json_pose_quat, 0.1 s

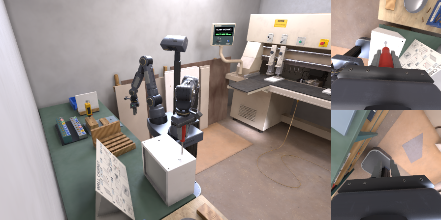R 154 -419 83, 0 0 -100, -70 -71 0, 24. L 345 546 407, 0 0 -100, 99 12 0, 27. Base. Camera 874 1193 946, -50 -75 -43, -83 56 -1
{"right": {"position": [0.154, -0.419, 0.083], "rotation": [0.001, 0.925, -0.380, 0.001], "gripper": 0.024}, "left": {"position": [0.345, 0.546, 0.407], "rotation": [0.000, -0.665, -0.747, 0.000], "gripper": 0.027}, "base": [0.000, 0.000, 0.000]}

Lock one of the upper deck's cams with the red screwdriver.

{"right": {"rotation": [0.001, 0.925, -0.380, 0.002]}, "left": {"position": [0.347, 0.538, 0.396], "rotation": [0.000, -0.662, -0.750, 0.000], "gripper": 0.000}}
